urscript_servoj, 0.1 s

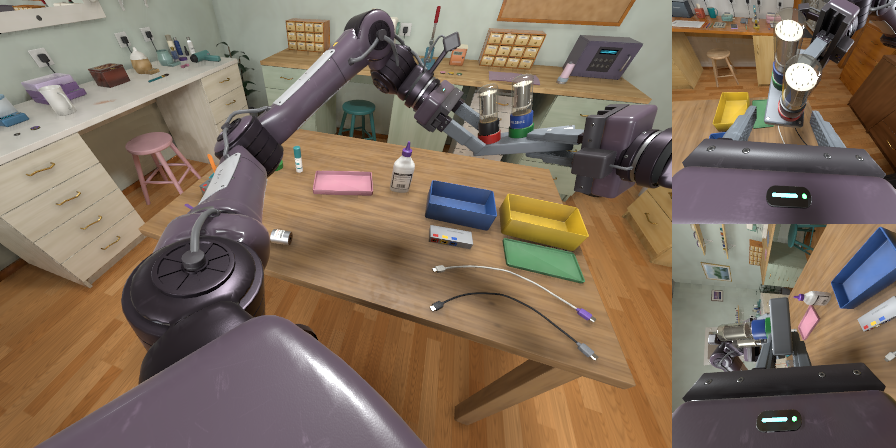R joints 91 14 -71 72 -40 15 157, 608 195 332, 20 92 -33, 13 -36 -93, 20. L joints 79 64 -47 75 -77 39 -131, 594 284 316, 35 -84 -41, -92 -39 1, 78. Torso joints 611. Camera 105 69 544, 41 57 -71, 81 -59 0
servoj([1.5799, 0.2428, -1.2306, 1.2642, -0.7006, 0.2664, 2.7359]) # right
rq_move(209) # right
servoj([1.3858, 1.1094, -0.8279, 1.3163, -1.3417, 0.6795, -2.2930]) # left
rq_move(75) # left
set_torso([0.611])

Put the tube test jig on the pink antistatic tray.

servoj([1.5784, 0.2443, -1.2282, 1.2673, -0.6976, 0.2657, 2.7369]) # right
rq_move(255) # right
servoj([1.5199, 1.0638, -0.9806, 1.2461, -1.4005, 0.6969, -2.3730]) # left
